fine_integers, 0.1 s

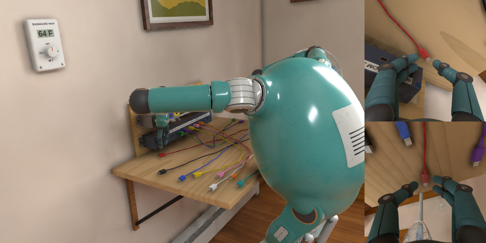R 481 -394 56, 2 -12 -99, 100 -3 3, 28, tips 0 -23 145, 12 22 147, -12 23 146. L 524 264 67, 12 6 -99, -67 74 -3, 29, tips 0 24 146, 12 -22 147, -12 -22 147. Base. Camera -639 984 553, 78 -57 -27, -61 -79 -9
48064,-39420,5602,21811,21112,-1085,2806,0,-2286,14541,1151,2206,14657,-1151,2253,14640,52382,26356,6712,-10771,28108,226,2937,0,2404,14551,1152,-2242,14658,-1151,-2243,14667,0,0,0

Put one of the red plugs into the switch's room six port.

48228,-39246,3406,22080,20897,-1099,2256,0,-1808,14429,1151,1833,14603,-1151,1997,14594,52689,26406,6705,-10914,28111,261,3072,0,2468,14580,1152,-2314,14688,-1152,-2553,14726,19,5,5
